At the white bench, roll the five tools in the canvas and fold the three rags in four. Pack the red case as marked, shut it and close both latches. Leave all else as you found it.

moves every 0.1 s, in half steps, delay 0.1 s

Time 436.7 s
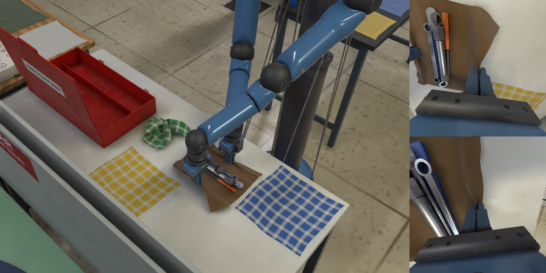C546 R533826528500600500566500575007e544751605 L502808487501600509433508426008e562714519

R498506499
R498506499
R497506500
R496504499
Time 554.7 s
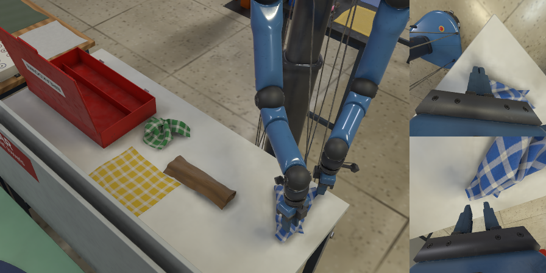C546 R579808442506599492581500559028e562742525 L616820487500600500481500402002e653753556

L508498512
L502498504
hold
hold
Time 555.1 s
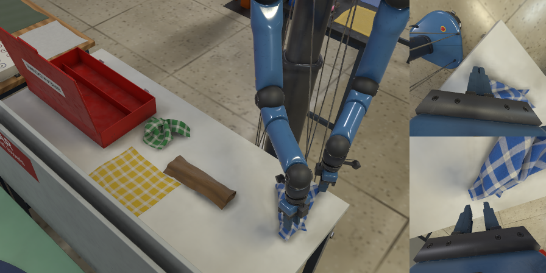C546 R580808443506599492580500560028e562743527 L617820490500600500483500401002e655754559

R506504502502498501500
R513508506
R518510507502496501500
R521512509503494502497 L500500500
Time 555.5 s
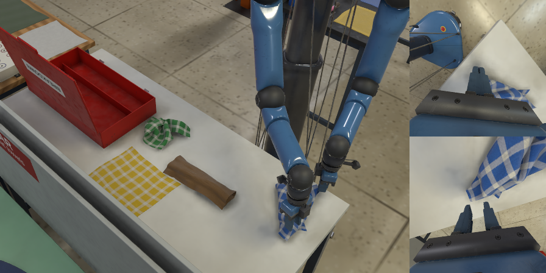C546 R582809444505600493579500561028e563743526 L617820490500600500483500402002e655754559

R524514509503494502500
R524514509503496502500
R522514510503496500500
R522514510502494501500
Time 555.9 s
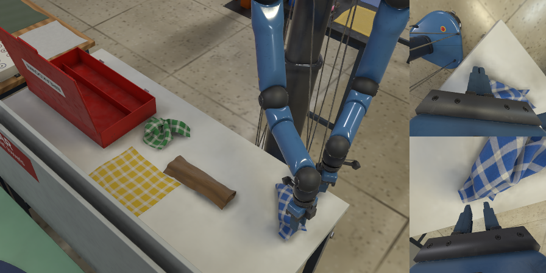C546 R587813446504600495577500564025e565742525 L617820489500600500483500402002e655754559

R521514509503494502500
R522512507503496502500
R524512509502496501500
R522514510502494501500
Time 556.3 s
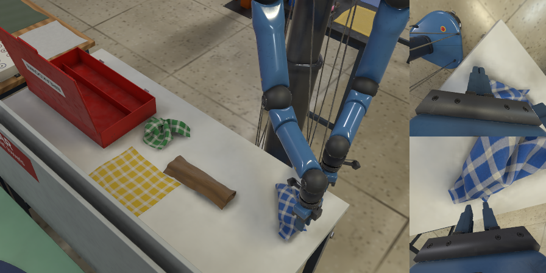C546 R592816448502600497574500567025e568741524 L617820490500600500483500402002e655754559

R518516509503494502497
R514518508503496502500
R511522506502496501497
R508524506502496501497
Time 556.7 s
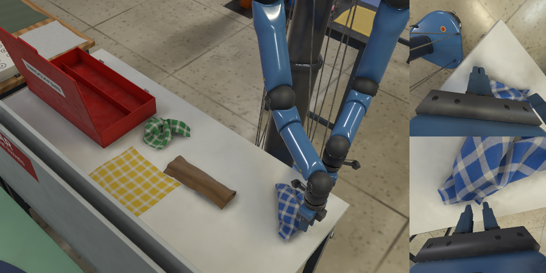C546 R596820450501600499572500570023e570739523 L617820489500600500483500402002e655754559

R504524508
R502522507502498501500
R499518504
R498512503
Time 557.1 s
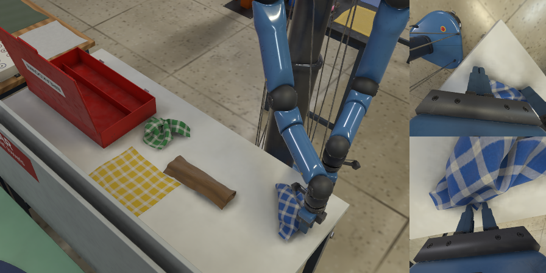C546 R597825451500600501570500571022e572738521 L617820489500600500483500402002e655754559

R498506503
hold
hold
hold
R499502502
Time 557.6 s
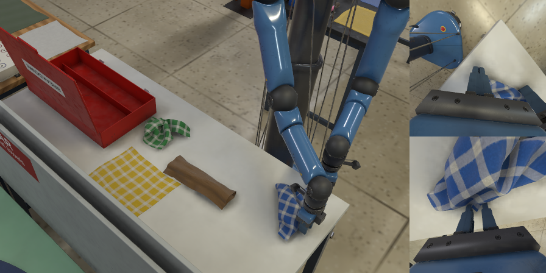C546 R596826451500600501570500571022e572738521 L617820490500600500483500402002e655754559

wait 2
R499504502
R500504500500500500496
R501504498
R501504498500500500490
R502504497500500500495
R504504498501500498497
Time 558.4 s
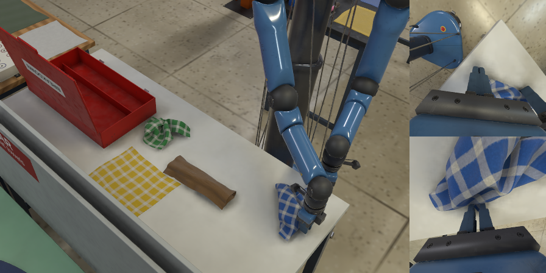C546 R597826451500600500570500571012e572737520 L617820490500600500483500402002e655754559

R504504498
R502504497500500500496
R502504497
R502504497
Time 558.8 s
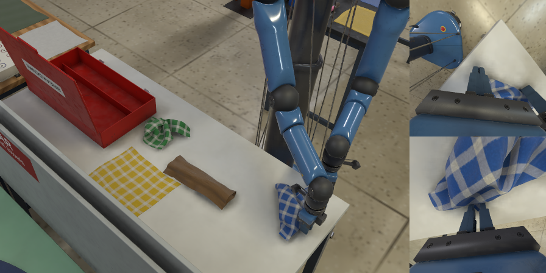C546 R597826451499600501570500571013e573736519 L617820490500600500483500402002e655754559

R502504497498500499497
R502504497
R504506498
hold
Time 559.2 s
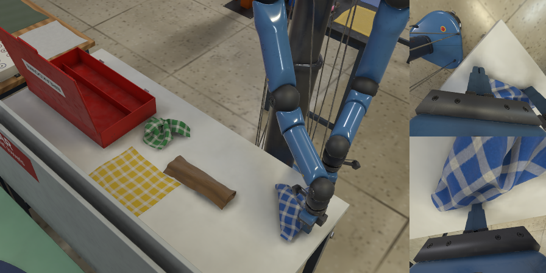C546 R598826450500600500570500571000e573736519 L617820490500600500483500402002e655754559

R502504501
R500504500
hold
hold
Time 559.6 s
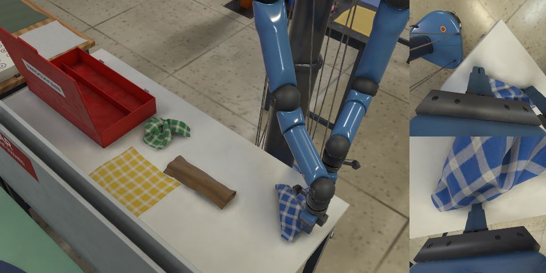C546 R598826450500600500570500571000e573735518 L617820490500600500483500402002e655754559

L498490503499500502500
L495478509495498503500
L494470513492496507500
L493464515491496508500
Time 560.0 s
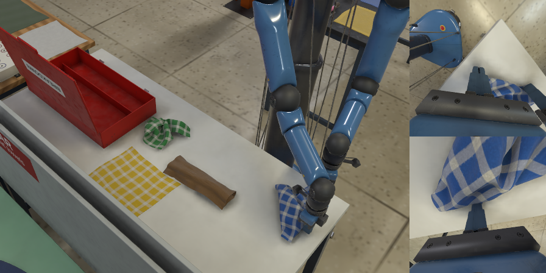C546 R598826450500600500570500571000e573735518 L616818491498600498483498401002e656754561

L492460517491496508500
L492460514490496510500
L493460509491496511500
L492458507491494511500
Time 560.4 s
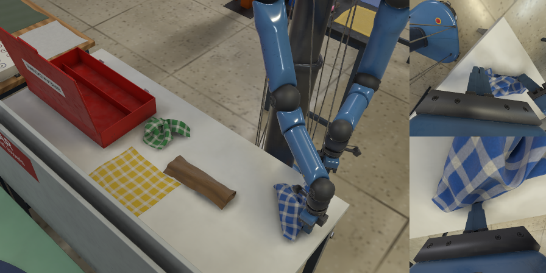C546 R598826450500600500570500571000e573735518 L615809494492599490487489401002e660755568

L492458504490494510500
L492458501488494511500
L491456498490494512500
L493456497490494512500
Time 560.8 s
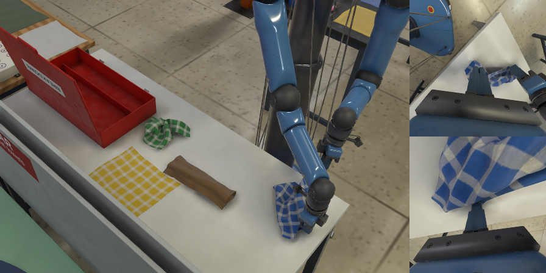C546 R598826450500600500570500571000e573735518 L613799495484597482493481402002e663755573

R500504500 L494458498490494512500
L494462501491496511500
L494468501493496509500
L496476499495496506500
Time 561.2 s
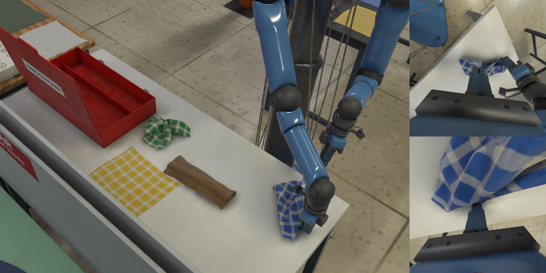C546 R598826450500600500570500571000e573735518 L611790495476594474499473404002e665755577

L497488500498498503500
L498496499
hold
hold
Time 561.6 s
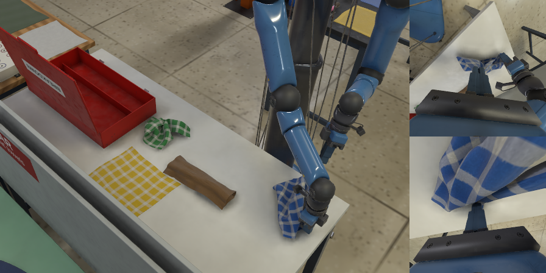C546 R598826450500600500570500571000e573735518 L611787495474592471502471404002e665755577

hold
R500494497498500499507
R498486496498500499510
R498478493498500496500
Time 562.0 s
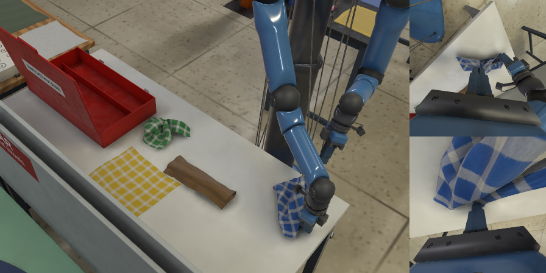C546 R598825449500600500570500571000e573736519 L611787495474592471501471404002e665755577

R497472490497500495517
R497468490
R498470493497500498510
R498476493
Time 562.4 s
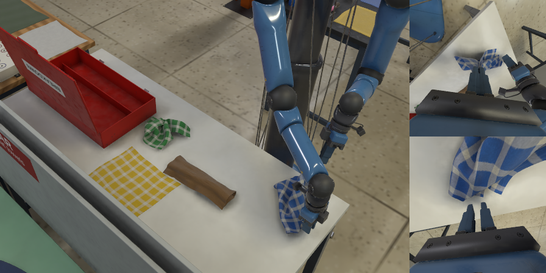C546 R598819447503600498570499571020e571738521 L611787495474592471501471404002e665755577

R499484494498498499500
R500490497
R500498500
R500500500
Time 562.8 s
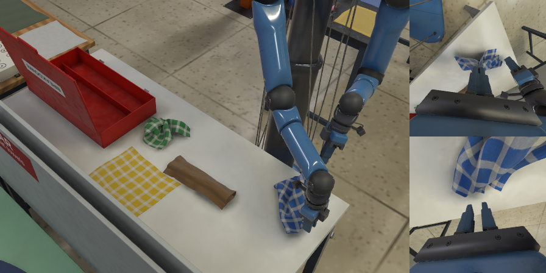C546 R597816447504600497570500572020e570739522 L611787495474592471501471404002e665755577

hold
R497498500498500499503 L500498500497502500500
R488490496494498495500 L501490496496504499500
R475482490489494491509 L500480490493508497500
R464474484486492486500 L501470483490512497500
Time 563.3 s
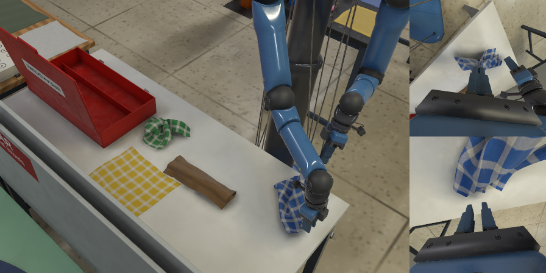C546 R595815446506600494569500573020e567741525 L611785494474592470499468405002e665755577

R455468482481490482513 L500464477487516497500
R452466480479488481500 L500464477485518496500
R452466480479488481505 L500462477487516494500
R454466484481490482500 L502460476485516493500
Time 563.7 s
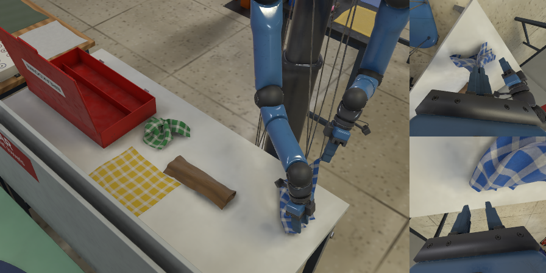C546 R587808442519597482563502577035e561745531 L611779490473590465488461409002e664755575

R458470492481490482500 L500460474482518493500
R462476506485490480500 L497454472481518492500
R466480517488490480504 L495448471480520489500
R468480521488492480500 L494446469479520488500
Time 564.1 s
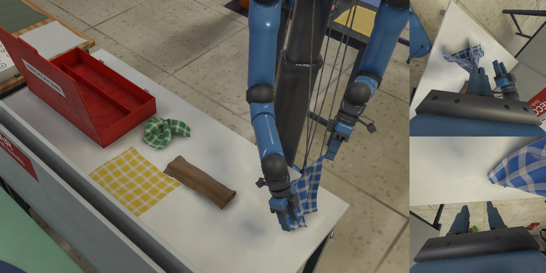C546 R577802441534590472557504582040e555748537 L611769484472586457474451417002e662755571

R468482523486492479500 L494448469477520487500
R468482523489492478500 L494448469477520487500
R468482523489492478504 L494446469477518487500
R467480522489490478500 L494446469479518488500
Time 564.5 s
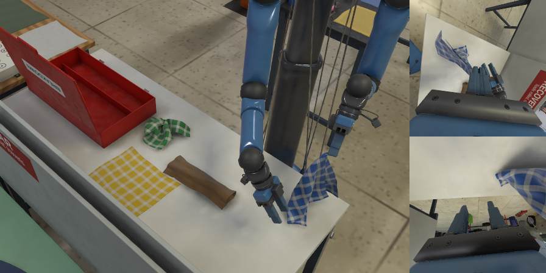C546 R570798446550580466552503585044e550751545 L610758477473581448457441432002e658755565

R468482523489490478500 L492448468479520488500
R474484523489492478500 L492448468478520485500
R482486526489494478500 L489448468478518485500
R489490530489496478500 L487452469480516484500
